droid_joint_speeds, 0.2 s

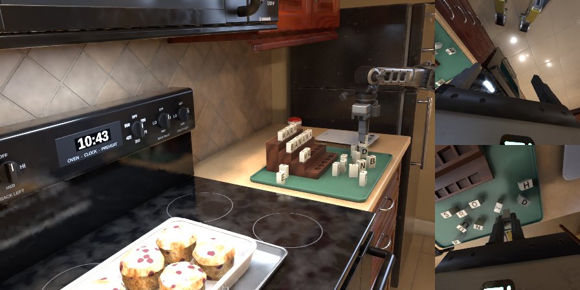R joints 89 113 -81 126 -85 96 68, 236 -457 94, 0 0 -100, -82 -58 0, 15. L joints 128 14 -83 103 -51 96 -86, 279 -12 276, 0 0 -100, 0 100 0, 110. Torso joints 423. Camera 1006 612 470, -22 -93 -29, -97 25 -6

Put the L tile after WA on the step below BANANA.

[-0.13, -0.76, 0.15, -0.83, -0.08, 0.08, -2.06, 1.00, 0.00, 0.00, 0.00, 0.01, 0.00, 0.00, 0.00, 0.00, 0.000]
